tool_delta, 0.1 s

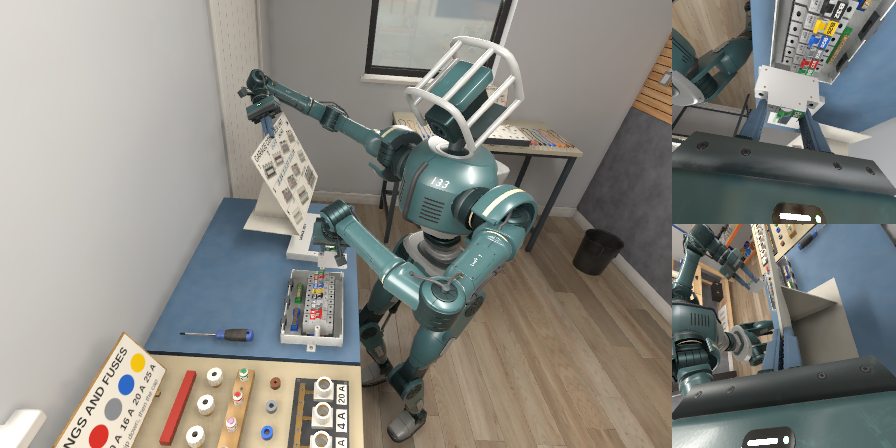R -194 467 1153, 29 65 -70, -87 49 9, 3. L 33 649 793, 1 87 49, -100 0 3, 44. Base. Camera 847, 4 58 81, 100 -6 0

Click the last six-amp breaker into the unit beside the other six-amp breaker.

R499499499500500500502 L499500500500500500490 B500503509
